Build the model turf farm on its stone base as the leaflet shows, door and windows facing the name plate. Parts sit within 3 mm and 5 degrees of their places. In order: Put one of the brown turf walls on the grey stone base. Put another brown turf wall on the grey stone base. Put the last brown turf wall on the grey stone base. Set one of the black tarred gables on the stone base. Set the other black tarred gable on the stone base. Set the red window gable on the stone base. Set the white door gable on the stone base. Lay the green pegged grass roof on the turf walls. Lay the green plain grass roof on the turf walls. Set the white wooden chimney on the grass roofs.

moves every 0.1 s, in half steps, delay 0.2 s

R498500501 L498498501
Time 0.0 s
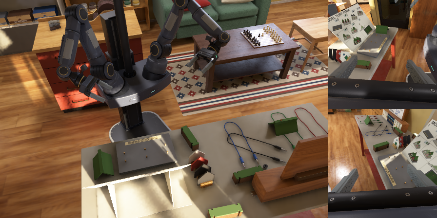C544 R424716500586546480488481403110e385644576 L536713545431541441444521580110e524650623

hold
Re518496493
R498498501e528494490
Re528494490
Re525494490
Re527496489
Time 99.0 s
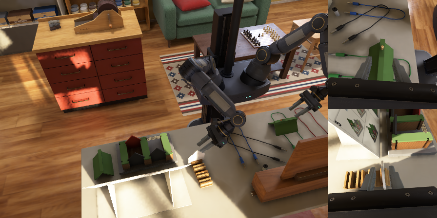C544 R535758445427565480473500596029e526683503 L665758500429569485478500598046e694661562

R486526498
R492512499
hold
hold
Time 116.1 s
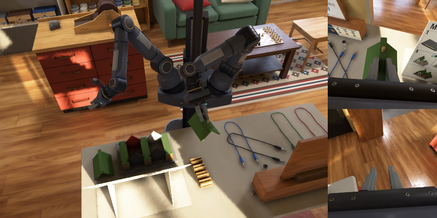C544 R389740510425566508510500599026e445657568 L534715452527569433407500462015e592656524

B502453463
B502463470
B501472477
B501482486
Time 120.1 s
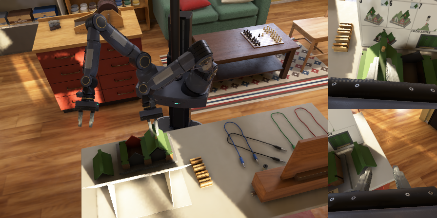C544 R394747472494563423400500508046e407660579 L482747458516569429402500478015e538664510

R560520418497468500500 L503498503
R551524429499472498500
R541528442500478500500
R529530459498486501500
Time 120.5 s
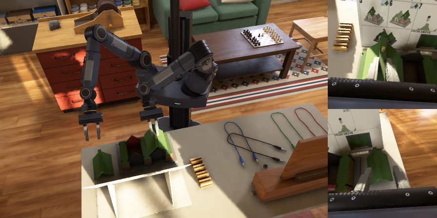C544 R407752454514563423401500483046e409664561 L482748458516569429402500478015e538664510

R517528473497494500500
R507516489
R504504499500500500500
R501496502
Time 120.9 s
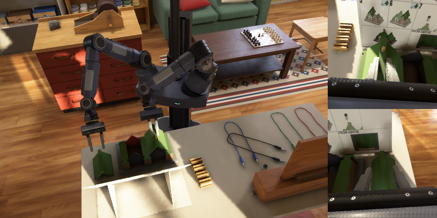C544 R412758445521562425404500474046e408672551 L482747458516569429402500478015e538664510

hold
hold
L500502500
L500504500498498501500
L500508500
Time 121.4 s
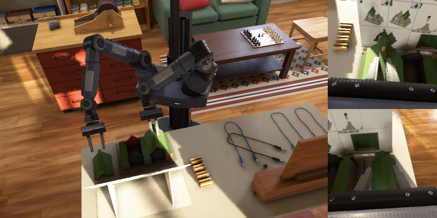C544 R412758445521563425403500474046e407672550 L482748458516569429402500478015e538664510

L501508502500500500500
L501510502
L501510502
L501510502
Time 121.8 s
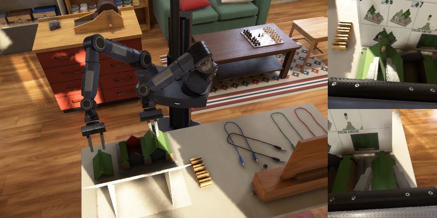C544 R412758445521562425403500474046e407672550 L482749458516569429403499478015e537665510

L503510503
L504508502
L503508500
L501508502
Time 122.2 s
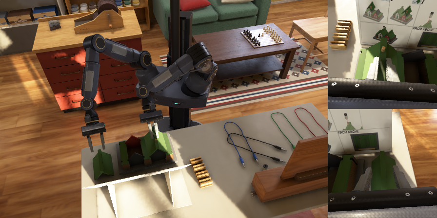C544 R412758445521562425403500474046e407672550 L482752458516569429403500478015e536666509

L501506502
L501498502
hold
hold
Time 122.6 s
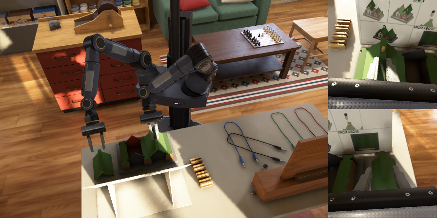C544 R412758445521562425403500474046e407672550 L482753457516569429403500478015e535667508

hold
hold
hold
L501498502500500500521
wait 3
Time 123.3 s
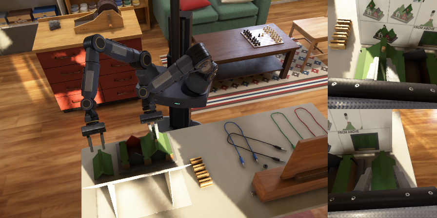C544 R412758445521562425403500474046e408672550 L482753457516569430403500478015e535667509

hold
hold
L501490504
L500474510
R503506497 L498456517
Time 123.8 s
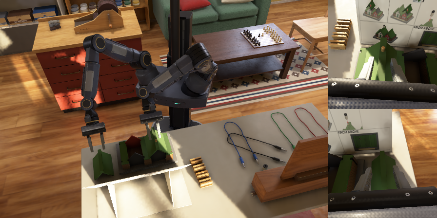C544 R412758445521562425403500474046e407672550 L482753457516569430403500478036e535667509

R507522487 L498444520
R507536477 L499436518
R508542475 L499430518
R508540478 L498432517
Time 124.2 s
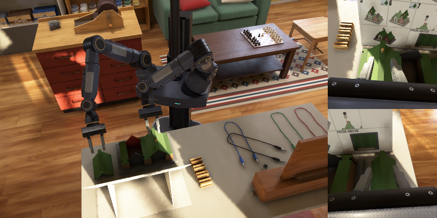C544 R412761444521562425403500474046e407674548 L481744460516569429403500478036e538663512

R507532484 L500442513
R504520489 L500458510
L501480504
hold
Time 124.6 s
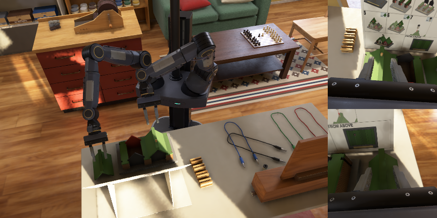C544 R414770438521563425403500474046e405682543 L480730464516569429403500478036e542658518

hold
R504498502500500500460
R504498502500500500460
R501498502500500500460
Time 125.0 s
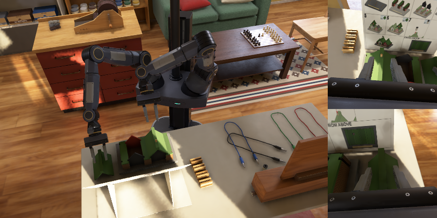C544 R414771438521563425403500474046e404683542 L480728464516569430403500478036e542657518

hold
hold
R504498502500500500469
hold
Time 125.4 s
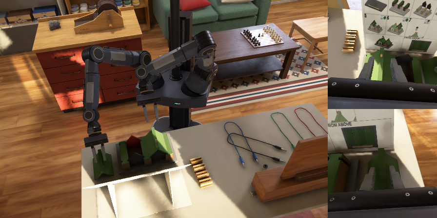C544 R414771438521563425403500474023e404683542 L480728464516569430403500478036e542657518

hold
R501492502
R501480502
R501468502
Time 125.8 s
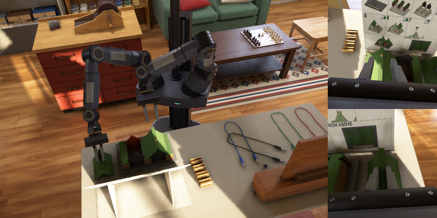C544 R414771438521563425403501474015e405683542 L480728464516569430403500478036e542657518

R501462502 L503498503
R501468502
R501482502
hold
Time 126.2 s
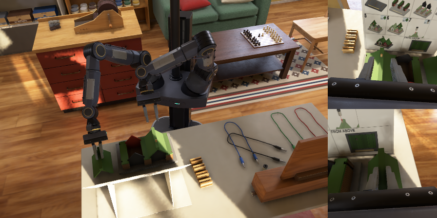C544 R414764438521563425403501474015e408679543 L480728464516569430403500478036e542657518

hold
R501476502 L521494494498502501514
R504452502 L542492485498504501500
R511434504 L557498472500506500500
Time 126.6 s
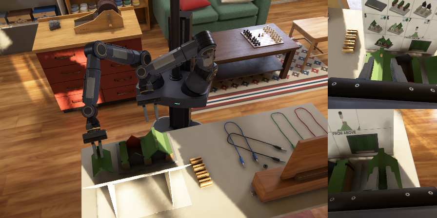C544 R414763438521563425403501474015e409677543 L480728464516569429402500478036e542657518

R515424506 L570508459500506500500
R527416509 L580514449500506500500
R542412515498502501500 L587518443498508501500
R563424521 L589520441497508500500
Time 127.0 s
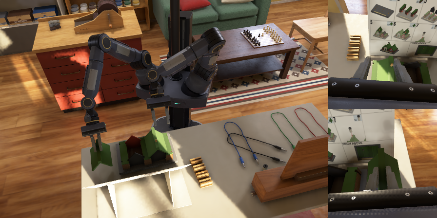C544 R416748438521563425403501474015e416669546 L493728456513569428402499482050e552655520

R580444526500502500500 L586522441497508500500
R589472531 L583522441500510500500
R592492531500502500500 L585522442500508500500
R595508532500502500500 L590522443497508500500
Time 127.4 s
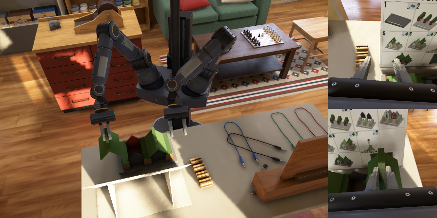C544 R431734443519562424403500476015e426658554 L512733443508568427401499488050e564655522

R587522528500502500500 L590524449497510500500
R567538523 L591524457498510501500
R545548518 L595524465498508501500
R523546510 L597524474497508500500
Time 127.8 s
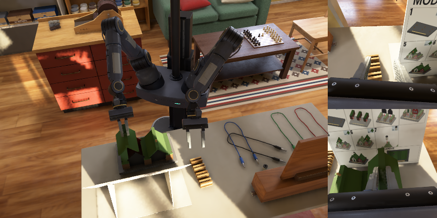C544 R450737449518562424403500477015e432654557 L532739430503567426400499495050e573656523

R509536505 L599526482497510500500e539510507
R504520505 L602526493497510500500e540510509
L604524501497508500500e538510513
R500498503500502500500 L603526510500508500500e547514516
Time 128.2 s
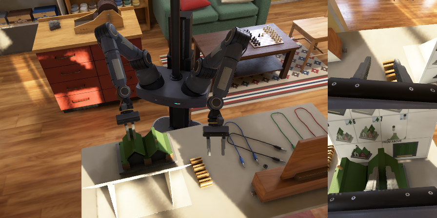C544 R455747451518562424403500477015e424659553 L554745425498566425400499502050e581658524

L599526518500510500500e562520520
L596524523497510500500e572526526
L595524529497508500500
L599526531498508501500
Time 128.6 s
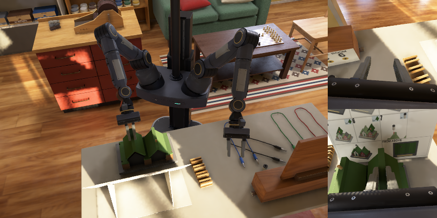C544 R455747451517562424402500478015e424660552 L577751427492566425400500510050e592660529

L599528531498508501500
R498498501 L598532529497508500500
L597534528497508500500
L582536522500508500500
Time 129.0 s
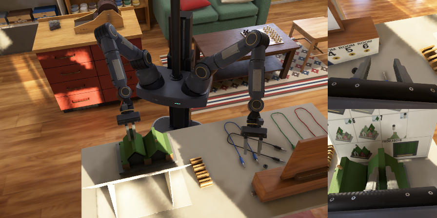C544 R455747451517562424402500478015e423660552 L598757433487565425401499516050e608668537

L567538516500506500500
L545538508499504498500
L527534502
L510518500500502500500
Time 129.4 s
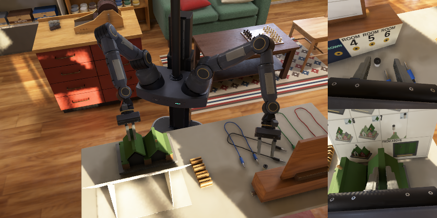C544 R455747451517562424402500478015e424660552 L615766437483564425402499522050e618677541

L501506502
L498498501
hold
hold
hold
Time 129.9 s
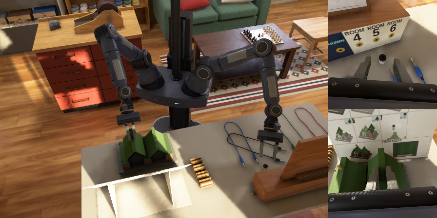C544 R455747451517562424402500478015e423660552 L617770437482564425403500523050e622682541

L497496503
R495498504 L495496504
hold
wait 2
R500500503
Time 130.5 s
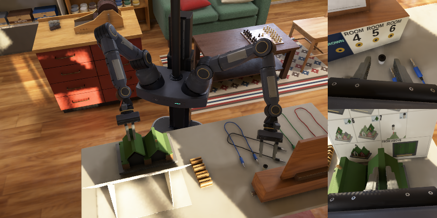C544 R455747451517562424402500478015e423660552 L617770437482564425403500523050e621682541

R500504503
R500508503
R501508502
R500510503
R500510503
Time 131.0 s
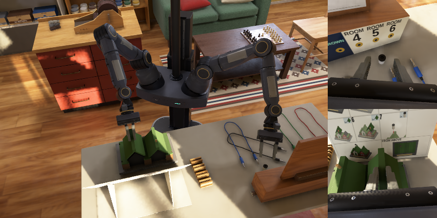C544 R455748451517562424402500478015e422661552 L617770437482564425403500523050e621682541

R500510503
R500510503
R498510504
R497510503
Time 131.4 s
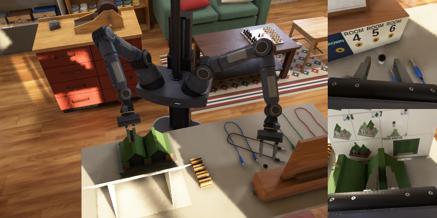C544 R455750451517562424402500478015e420663550 L617770437482564425403500523050e621682541

R498508501
R498508501
R500506503
R500498503
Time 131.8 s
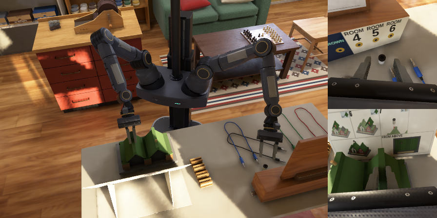C544 R455753451517562424402500478015e418665549 L617770437482564425403500523050e621681541

hold
hold
hold
hold
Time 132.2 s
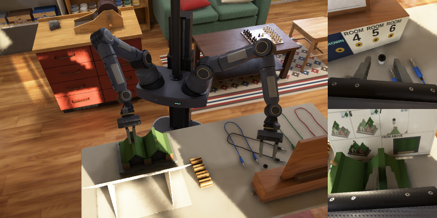C544 R455753451517562424402500478015e418665549 L617770437482564425403500523050e621682541

hold
R500498503500500500521
hold
hold
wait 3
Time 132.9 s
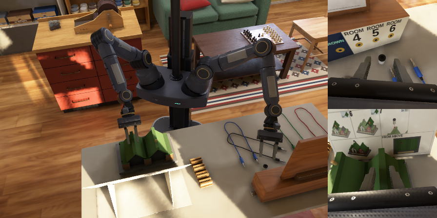C544 R455753451517563424402500478036e418665549 L617770437482564425403500523050e621682541

R498490504
R496472508
R496456511 L497504497
R497444515 L494520487
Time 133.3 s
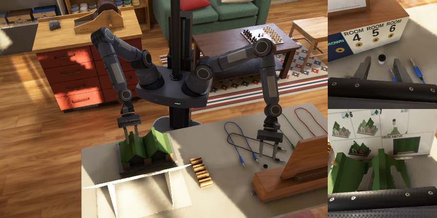C544 R455751452517563424402500478036e419664550 L617770437482564425403500523050e621682541

R495434517 L492536478
R497430518 L493542475
R495432519 L492540478
R493444523 L494532487
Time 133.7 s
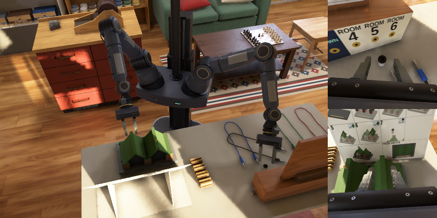C544 R454738454517562424402500478036e429655558 L616776433482564425403499523050e623686538

R492462522 L495520491
R494486512500500500500
hold
hold
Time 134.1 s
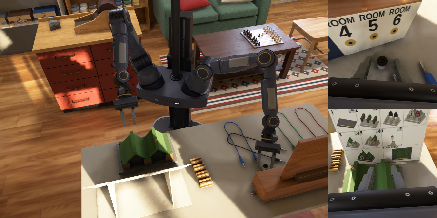C544 R454728459518562424403500478036e441647568 L615782430482564425403499523050e625693533

R498498501 L500498503500500500460
L500498503500500500460
L498498501500500500460
hold
hold
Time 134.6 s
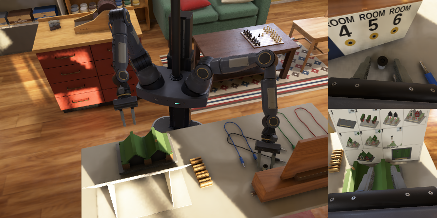C544 R453728458518562424403500478036e441647568 L615782430482564425403499523050e625693533

L500496503499500498464
hold
hold
L498492501
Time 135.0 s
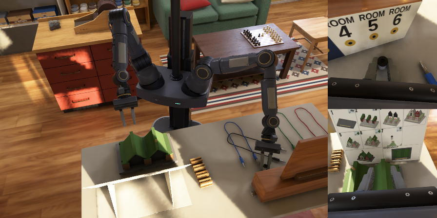C544 R453728458518562424403500478036e441647568 L615782430483564425403500523020e625693533

L498480501
L498468501
L498462504
L497468503
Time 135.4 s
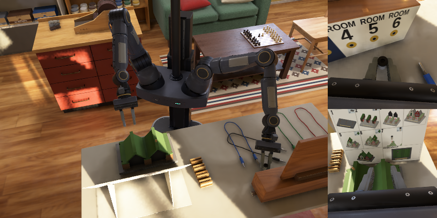C544 R453728458518562424403500478036e441647568 L615779430483564425403500523020e624692533

L498482501
hold
hold
hold
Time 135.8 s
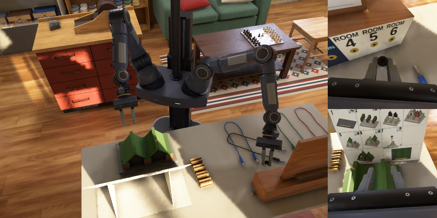C544 R453728458518562424403500478036e441647568 L615774430483564425403500523020e621686534

R488496523500496500500 L482484507
R475496543500490500500 L463470509500502500500
R461506557502484499500 L445464511500504500500
R450518566502480499500 L429466511500506500500
R445528575501476502500 L416466514500506500500
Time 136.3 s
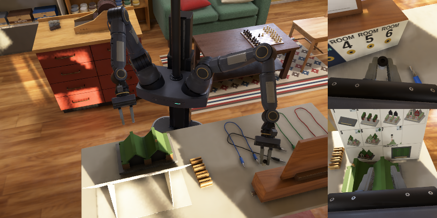C544 R451728463520562425403500474036e437647572 L611772430482564425403500523020e620683534

R441532580501474502500 L406464517500508500500
R443532576502474499500 L401464518500508500500
R447534571503476500500 L400466519500508500500
R454530560501478502500 L400466519500508500500
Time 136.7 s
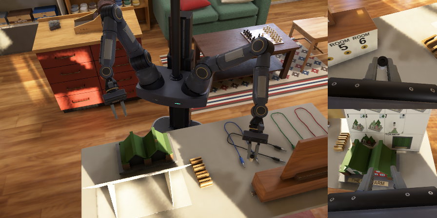C544 R439733478532563430409500458036e428648581 L594764433479564426404500528020e615676536

R462522548501482502500 L400466519500508500500
R480512526 L401468518500506500500
R493504508502498499500 L400468516500506500500
R500500503 L404468518500508500500
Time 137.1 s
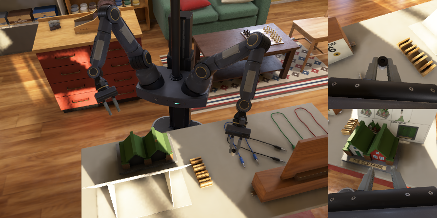C544 R429739491543564436417500444036e425649582 L572757437475564428406500533020e609669535

L403468519500508500500
L400466519500508500500
L401468518500508500500e442468488
L401468518500508500500e442472488
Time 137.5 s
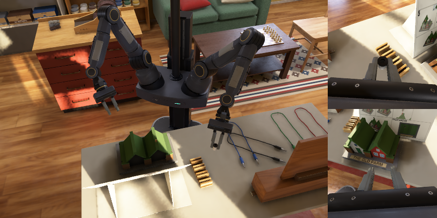C544 R428740492544564437418501443036e425649582 L549750440471564429408500538020e599663533

L399466517499506498500e450480489
L401468518500506500500e458488485
L404468518500508500500e463492483
L401468518500508500500e467498478
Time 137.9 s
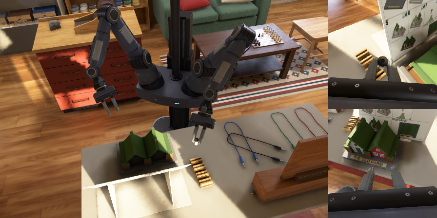C544 R428740492544564437418501443036e425649582 L527743443468564431410501543020e587657530

L400470519500508500500e467504472
L404474518500508500500
L409476517500508500500
L416482516500506500500
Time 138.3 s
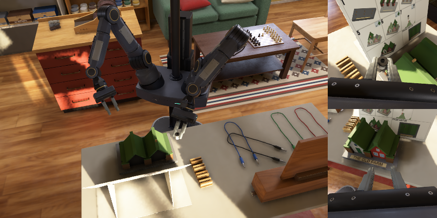C544 R428740492544564437418501443036e425649582 L505737447464565433412501548020e580656526

L427492515500506500500
L449504510
L467512506498502501500
L484508503
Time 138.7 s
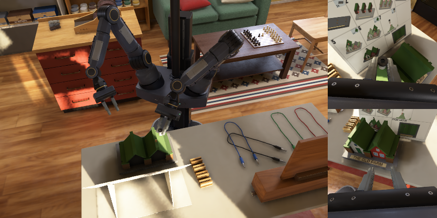C544 R428740492544564437418501443036e425649582 L487734450461565435415501552020e572658519

hold
hold
hold
hold
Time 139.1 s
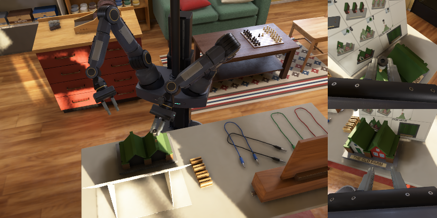C544 R428740492544564437418501443036e425649582 L482735451460565435415501553020e569660515

hold
R503500500 L504500502
hold
R503498500
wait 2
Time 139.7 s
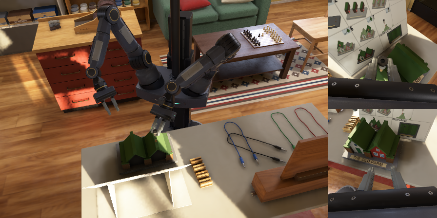C544 R429740492544564437418501443036e425649582 L482736451460565435415501553020e569660516

L501500502
L501502502
L500506500
L500508500
L501510502
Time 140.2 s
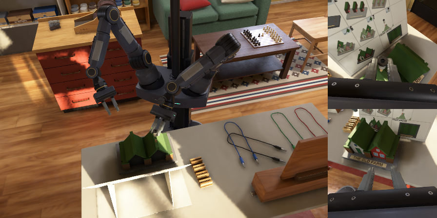C544 R429740492544564437418501443036e425649582 L482736451460565435415501553020e569660515

L501510502499500498500
L501510502
L501508502
L503510503
